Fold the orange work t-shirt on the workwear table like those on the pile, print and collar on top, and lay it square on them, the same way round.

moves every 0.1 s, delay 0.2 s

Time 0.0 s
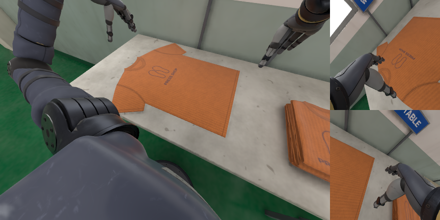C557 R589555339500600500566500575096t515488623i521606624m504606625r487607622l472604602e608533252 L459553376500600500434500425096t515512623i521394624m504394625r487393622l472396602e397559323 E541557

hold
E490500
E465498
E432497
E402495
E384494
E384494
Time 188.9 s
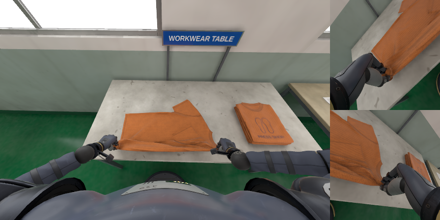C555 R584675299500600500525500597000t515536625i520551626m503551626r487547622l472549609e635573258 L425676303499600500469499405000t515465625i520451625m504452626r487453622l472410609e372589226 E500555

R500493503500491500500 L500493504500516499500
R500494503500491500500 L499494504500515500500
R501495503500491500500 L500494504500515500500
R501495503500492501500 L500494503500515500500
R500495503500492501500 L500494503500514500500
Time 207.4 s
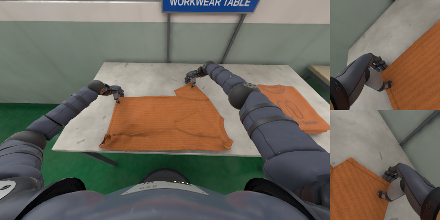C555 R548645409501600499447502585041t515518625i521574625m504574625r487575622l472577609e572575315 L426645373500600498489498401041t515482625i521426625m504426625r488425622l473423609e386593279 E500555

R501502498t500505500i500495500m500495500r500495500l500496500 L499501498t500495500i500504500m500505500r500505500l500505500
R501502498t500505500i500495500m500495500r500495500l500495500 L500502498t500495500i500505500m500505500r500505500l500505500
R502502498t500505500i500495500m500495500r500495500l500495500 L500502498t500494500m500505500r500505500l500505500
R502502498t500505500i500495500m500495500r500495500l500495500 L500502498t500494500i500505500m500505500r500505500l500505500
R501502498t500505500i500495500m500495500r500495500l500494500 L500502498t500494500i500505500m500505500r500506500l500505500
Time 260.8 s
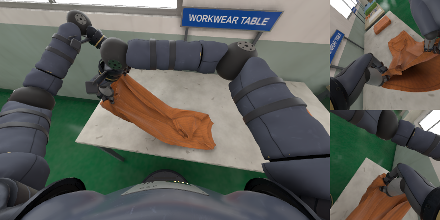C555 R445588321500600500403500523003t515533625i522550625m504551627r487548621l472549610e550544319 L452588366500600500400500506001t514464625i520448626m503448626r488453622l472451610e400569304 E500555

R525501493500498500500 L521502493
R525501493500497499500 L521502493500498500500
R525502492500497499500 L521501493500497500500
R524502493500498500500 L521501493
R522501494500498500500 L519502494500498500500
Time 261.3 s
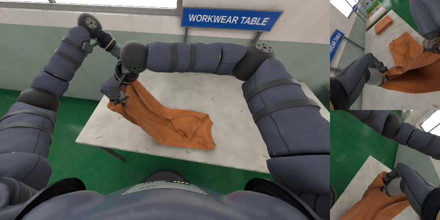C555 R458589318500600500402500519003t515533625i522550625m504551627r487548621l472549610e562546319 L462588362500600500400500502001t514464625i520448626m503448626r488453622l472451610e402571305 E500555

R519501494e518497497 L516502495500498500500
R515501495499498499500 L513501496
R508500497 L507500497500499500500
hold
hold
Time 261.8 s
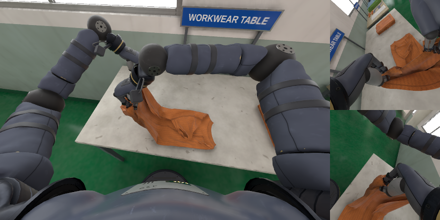C555 R469589315500600500401500516003t515533625i522550625m504551627r487548621l472549610e572545318 L472589360499600500400499498001t514464625i520448626m503448626r488453622l472451610e404573306 E500555

R499500500
hold
hold
hold
hold
B500500494
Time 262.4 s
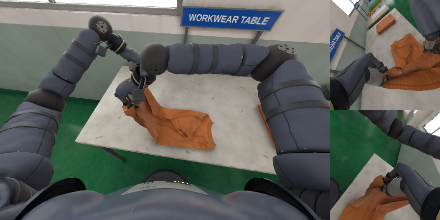C555 R469589314500600500401501515003t515533625i522550625m504551627r487548621l472549610e573545318 L472589359500600500400500498001t514464625i520448626m503448626r488453622l472451610e404573306 E500555

B500500479
B500500460
R503500501 L504500500 B500500449
R504499501500501501500 B500500449
B500500459
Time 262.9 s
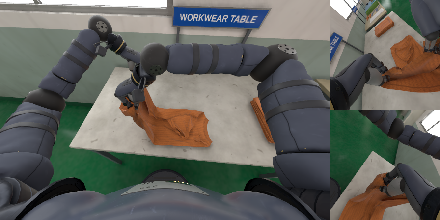C555 R470589314501600500401501515003t515533625i522550625m504551627r487548621l472549610e572545319 L472589359500600500400500498001t514464625i520448626m503448626r488453622l472451610e403573304 E500555

B500500477
R497500498 L496499499
R496501498
hold
hold
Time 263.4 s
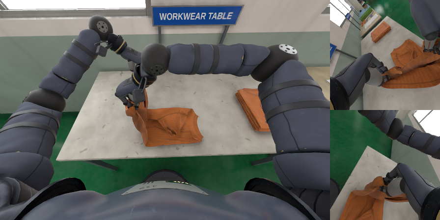C555 R470589315500600500401500516003t514533625i522550625m504551627r487548621l472549610e573546318 L472589359499600500400499498001t514464625i520448626m503448626r488453622l472451610e405573306 E500555

hold
R501499500
hold
hold
L499500500
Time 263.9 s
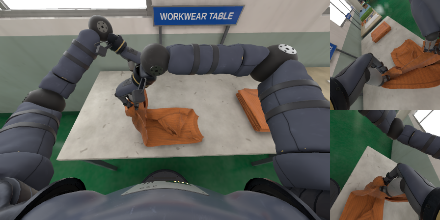C555 R469589314500600500401500516003t514533625i522550625m504551627r487548621l472549610e573546318 L472589359499600500400499498001t514464625i520448626m503448626r488453622l472451610e404573306 E500555

L501500500
hold
hold
hold
hold
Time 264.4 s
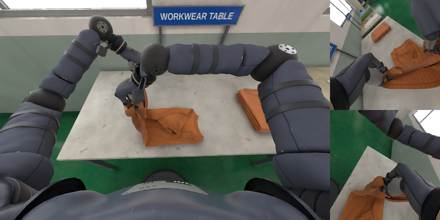C555 R469589314500600500401500516003t514533625i522550625m504551627r487548621l472549610e573546318 L472589359500600500400500498001t514464625i520448626m503448626r488453622l472451610e404573306 E500555

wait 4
R504502499 L503502499
R508504498500499501500 L507505498
R512507498 L511507498500499501500
R514508498500499502500 L512508498
R516510498 L514510498500499500500
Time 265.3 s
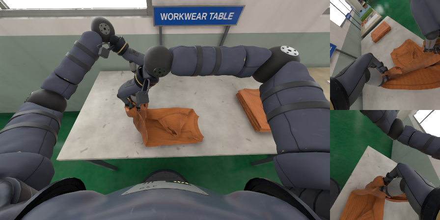C555 R472590314499600500401499515003t514533625i522550625m504551627r487548621l472549610e575546317 L475590359499600500400499497001t514464625i520448626m503448626r488453622l472451610e405574306 E500555

R517512498500499501500 L515513498500499500500
R519514497500499502500 L517515498500499501500
R521516497500498502500 L519516498500499501500
R524518498500498502500 L522518498500498501500
R525519498 L523520498
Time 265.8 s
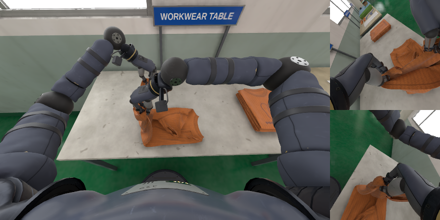C555 R481597313496600500401496513003t514533625i522550625m504551627r487548621l472549610e586552315 L483597358498600500400498495001t514464625i520448626m503448626r488453622l472451610e409577307 E500555

R526522498500499502500 L524522498500499500500
R527524498501498502500e529512483 L524524498500499500500
R528525499501498502500 L526525499500498501500
R529525499500499502500 L527526499
R530527499500499502500 L528527499501499501500
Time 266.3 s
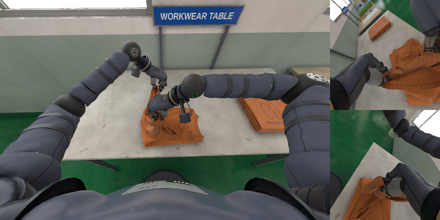C555 R495608312492600501401492510003t514533625i522550625m504551627r487548621l472549610e600559307 L495609357497600499400497493001t514464625i520448626m503448626r488453622l472451610e416582308 E500555

R530528499500499502500 L527527499
R529528499500498502500 L527527499500499500500
R528527500 L525526499500498500500
R526526500500499501500t502524492 L524525499e518506500
R524525500500499501500 L523524500
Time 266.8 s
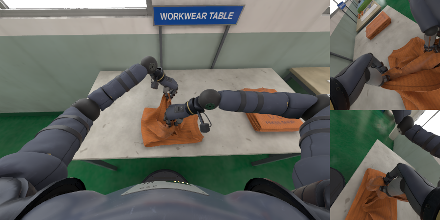C555 R510623312488599501401488507003t515533625i522550626m504551627r487548621l472549610e615567294 L510623357495600499401495490001t514464625i520448626m503448626r488453622l472451610e426588309 E500555

R522523500500499501500 L520521500501499500500
R519519500 L517518500
R511510500 L510510500
R503503500
R499500500 L499500500500500500500
